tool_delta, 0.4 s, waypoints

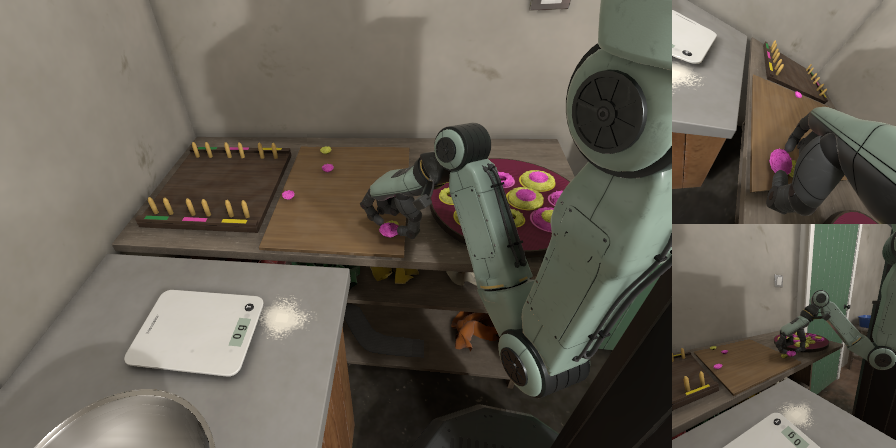R 67 594 656, 0 100 0, -76 -1 64, 22, tips 22 28 129, 23 84 131, 8 54 76, -14 51 67. Base. Camera 642, -5 66 75, 100 8 0

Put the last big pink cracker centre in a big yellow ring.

R428458481501501519485t501505498i501494498m500500500r500501500 B500500500
